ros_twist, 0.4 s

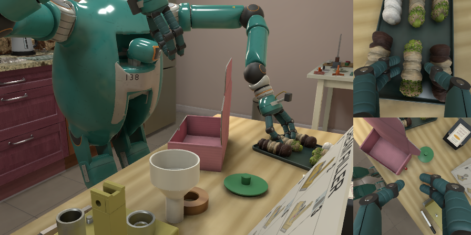R 457 -182 335, 15 37 -92, 93 -38 0, 28, tips 0 -23 145, 12 22 146, -12 22 146. L 562 234 35, 55 -3 -83, -7 -100 0, 44, tips 0 31 145, 12 -30 146, -12 -30 146. Base. Camera 959 -701 403, -65 70 -30, 73 68 0

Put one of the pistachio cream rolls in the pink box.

right_twist: {linear: {x: 0.000, y: 0.000, z: 0.000}, angular: {x: 0.00, y: 0.00, z: 0.00}}
right_gripper: {position: 0.028}
right_thumb: {thumb_x: 0.000, thumb_y: 0.000, thumb_z: 0.000}
right_index: {index_x: 0.000, index_y: 0.000, index_z: 0.000}
right_middle: {middle_x: 0.000, middle_y: 0.000, middle_z: 0.000}
left_twist: {linear: {x: -0.001, y: 0.001, z: -0.017}, angular: {x: 0.00, y: 0.00, z: 0.00}}
left_gripper: {position: 0.044}
left_thumb: {thumb_x: 0.000, thumb_y: 0.000, thumb_z: 0.000}
left_index: {index_x: 0.000, index_y: 0.000, index_z: 0.000}
left_middle: {middle_x: 0.000, middle_y: 0.000, middle_z: 0.000}
cmd_vel: {linear: {x: 0.000, y: 0.000}, angular: {z: 0.000}}
